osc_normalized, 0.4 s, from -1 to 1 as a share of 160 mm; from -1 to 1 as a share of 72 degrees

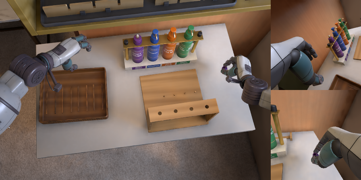R 713 -402 77, 34 26 -90, 81 -57 14, 1, tips 22 44 153, 24 75 155, 9 56 79. L 756 235 268, 23 -21 -95, -71 63 -31, 67, tips 22 -14 153, 30 -102 155, 6 -102 154. Base. Camera 263 77 1195, 33 -4 -94, -13 -99 0

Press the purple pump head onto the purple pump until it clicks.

[0.016, 0.058, -0.002, -0.195, 0.079, 0.079, 1.00, 0.000, 0.000, 0.000, 0.000, 0.000, 0.000, 0.000, 0.000, 0.000, 0.000, 0.000, 0.000, 0.000, 0.000, 0.000, -0.13, 0.000, 0.000, 0.000, 0.000, 0.000, 0.000, 0.000, 0.000, 0.000, 0.000, 0.000, 0.000]
